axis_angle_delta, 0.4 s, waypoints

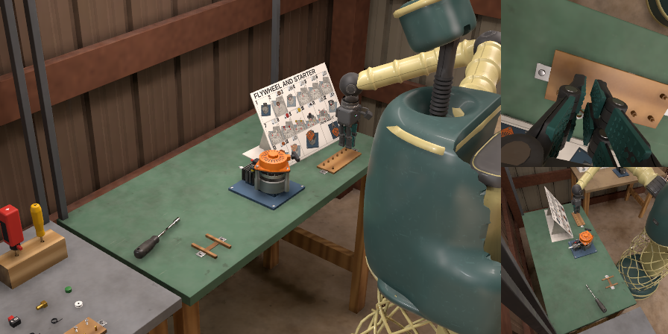R 593 -555 64, 0 0 -100, 2 100 0, 9. Base. Camera -509 1472 1279, 53 -69 -50, -79 -61 0

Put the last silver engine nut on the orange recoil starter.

position: -0.4 11.2 8.6; rotation: -0.01 0.00 1.00 7.8; gripper: 0.0
base: 0.0 0.0 0.0
